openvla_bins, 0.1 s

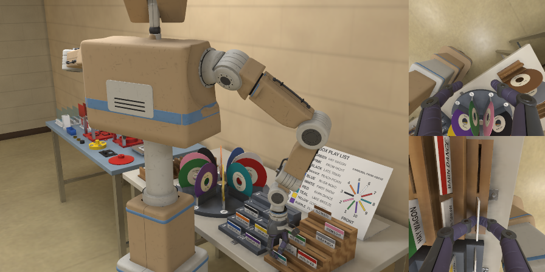R 255 411 1435, 5 94 34, -81 23 -54, 0, tips 0 -6 146, 0 9 146. L -357 -9 1877, 1 97 25, -3 -25 97, 52, tips 0 34 146, 0 -34 146. Base. Camera 880, -1 -95 -31

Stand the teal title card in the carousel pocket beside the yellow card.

128 128 128 128 128 128 0 128 128 128 128 128 128 128 128 128 128 128 128 106 128 128 128 128 128 128 128 128 128
